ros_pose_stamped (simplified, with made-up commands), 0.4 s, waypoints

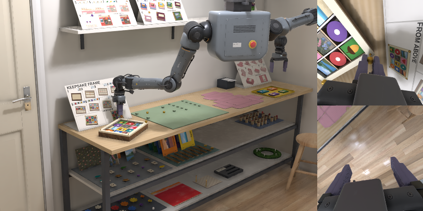R 389 -533 304, 0 0 -100, 0 -100 0, 94. L 366 615 80, 0 0 -100, 99 10 0, 15. Base. Camera -2229 1108 908, 92 -27 -28, -28 -96 1
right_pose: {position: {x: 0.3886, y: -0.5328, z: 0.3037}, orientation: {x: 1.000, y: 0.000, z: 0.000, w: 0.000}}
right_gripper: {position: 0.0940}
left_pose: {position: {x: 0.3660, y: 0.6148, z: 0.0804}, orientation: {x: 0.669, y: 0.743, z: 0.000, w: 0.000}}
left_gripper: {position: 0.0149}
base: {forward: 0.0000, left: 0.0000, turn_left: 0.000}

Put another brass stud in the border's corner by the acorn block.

right_pose: {position: {x: 0.3886, y: -0.5327, z: 0.3037}, orientation: {x: 1.000, y: 0.000, z: 0.000, w: 0.000}}
left_pose: {position: {x: 0.3660, y: 0.6147, z: 0.0700}, orientation: {x: 0.670, y: 0.743, z: 0.000, w: 0.000}}
left_gripper: {position: 0.0000}
